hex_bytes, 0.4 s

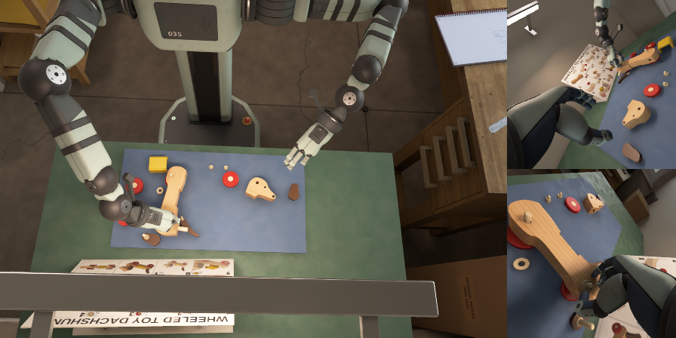R -193 1006 186, -16 99 2, 98 16 -14, 18, tips 14 18 90, 14 60 92, 5 37 62, -9 34 55. L 166 881 334, -23 94 -24, 61 34 72, 52, tips 13 -7 105, 20 -71 106, 5 -71 105, -8 -34 55. Base. Camera 1065, 6 95 32, 100 -6 0

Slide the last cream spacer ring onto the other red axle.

8097E4758800800800C4C8008008008008008008008008008008008008008008008008008005A5800800800800800800800800800800800800800800800
